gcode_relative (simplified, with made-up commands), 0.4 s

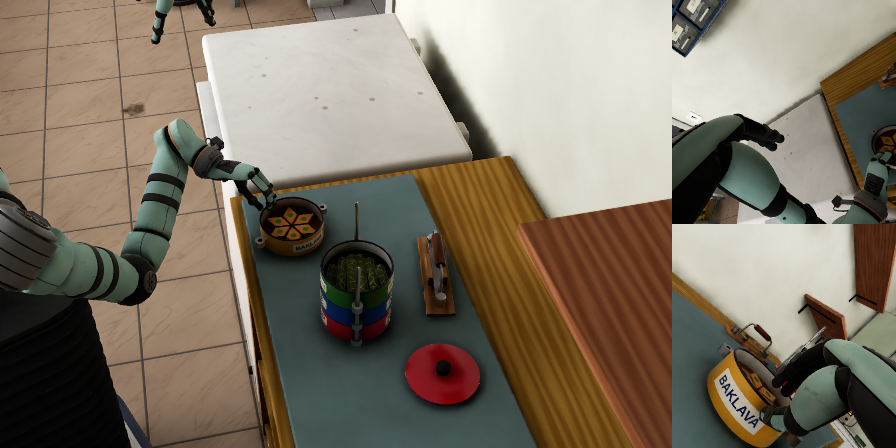R 532 -156 69, 24 -55 -80, 32 -73 60, 21, tips 13 22 104, 18 56 106, 4 56 105. L 458 -66 427, 0 0 -100, -100 0 0, 81, tips 13 10 103, 18 -89 104, 3 -90 105. Base. Camera -45 -1180 1141, 42 58 -69, 81 -59 0

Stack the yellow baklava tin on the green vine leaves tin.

T1 G91 G1 X-0.5 Y-0.1 Z-16.1
